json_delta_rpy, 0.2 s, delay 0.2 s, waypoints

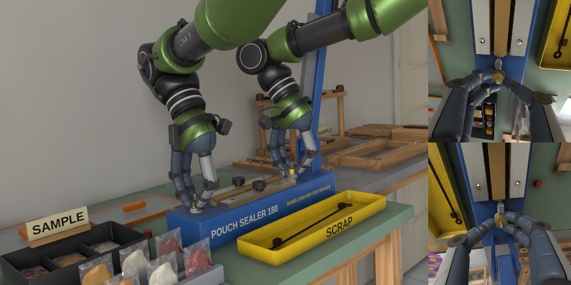R 460 -124 77, 10 -10 -99, 99 5 9, 10, tips 0 -14 144, 12 15 146, -12 12 146. L 458 137 77, 9 0 -100, -99 4 -9, 5, tips 0 12 143, 12 -16 146, -12 -3 144. Base. Camera -113 570 292, 75 -64 -17, -66 -75 -9

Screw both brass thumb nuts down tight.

{"right": {"position": {"x": 1.4, "y": 0.8, "z": 0.0}, "rotation": {"roll": 0.1, "pitch": -0.2, "yaw": -24.3}, "grip": 0.00, "thumb": {"thumb_x": 0.0, "thumb_y": 35.1, "thumb_z": -23.0}, "index": {"index_x": 0.0, "index_y": -30.7, "index_z": -17.0}, "middle": {"middle_x": 0.0, "middle_y": -27.2, "middle_z": -13.9}}, "left": {"position": {"x": 0.2, "y": -3.9, "z": 0.2}, "rotation": {"roll": -0.2, "pitch": 0.1, "yaw": -0.1}, "grip": 0.00, "thumb": {"thumb_x": 0.0, "thumb_y": -31.0, "thumb_z": -18.3}, "index": {"index_x": 0.0, "index_y": 41.0, "index_z": -29.0}, "middle": {"middle_x": 0.0, "middle_y": 6.0, "middle_z": -2.4}}, "base": {"forward": 0.3, "left": -0.1, "turn_left": 0.0}}
